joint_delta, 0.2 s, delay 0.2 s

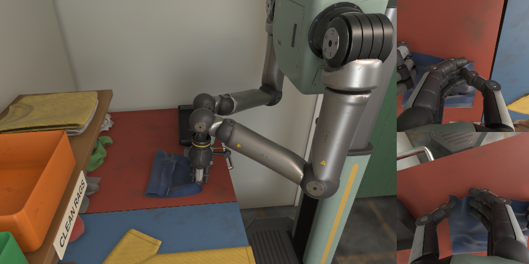R joints -3 5 -36 112 13 -106 -57, 371 -46 818, 0 2 -100, 16 99 2, 25, tips 0 -22 144, 23 20 147, 0 21 146, -23 20 146. L joints 1 10 -36 115 23 -107 -83, 403 90 838, 7 0 -100, 14 99 1, 0, tips 0 3 141, 23 -1 143, 0 -12 147, -23 -1 143. Torso joints 812. Base. Camera 444 830 1511, -5 -84 -54, -100 7 -3

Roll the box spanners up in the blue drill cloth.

R496499503500500505496475t500516494i500491497m500490497r500491497 L500500500501500500500500t500493496i500500500m500512495r500500500 B500500500
